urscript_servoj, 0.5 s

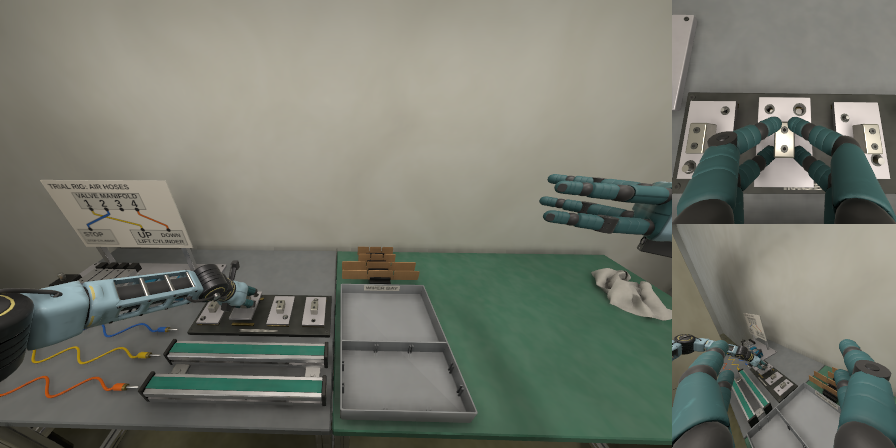R joints 31 46 25 111 -72 80 -102, 467 -290 1386, 57 82 -7, 80 -57 -18, 112, tips 19 -66 131, 19 66 131, -19 66 131, -19 -66 131. L joints 93 52 -122 83 -111 36 -40, 621 342 936, 52 2 -86, 5 -100 1, 5, tips 19 11 128, 19 -10 129, -19 -15 130, -19 16 130. Torso joints 791. Base. Camera 144 7 1515, 86 7 -51, 8 -100 0
servoj([0.5491, 0.8073, 0.4387, 1.9346, -1.2607, 1.3927, -1.7796]) # right
rq_move(0) # right
set_thumb([0.019, -0.066, 0.131]) # right
set_index([0.019, 0.066, 0.131]) # right
set_middle([-0.019, 0.066, 0.131]) # right
set_ring([-0.019, -0.066, 0.131]) # right
servoj([1.6200, 0.9158, -2.1328, 1.4465, -1.9297, 0.6281, -0.6999]) # left
rq_move(243) # left
set_thumb([0.019, 0.011, 0.128]) # left
set_index([0.019, -0.010, 0.129]) # left
set_middle([-0.019, -0.015, 0.130]) # left
set_ring([-0.019, 0.016, 0.130]) # left
set_torso([0.791])
set_base([0.000, 0.000, 0.0000])

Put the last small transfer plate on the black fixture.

servoj([0.5483, 0.8072, 0.4399, 1.9354, -1.2604, 1.3930, -1.7794]) # right
servoj([1.5966, 0.8985, -2.1364, 1.4409, -1.9921, 0.6190, -0.6342]) # left
rq_move(255) # left
set_thumb([0.019, -0.006, 0.119]) # left
set_index([0.019, 0.018, 0.111]) # left
set_middle([-0.019, 0.018, 0.111]) # left
set_ring([-0.019, -0.017, 0.111]) # left
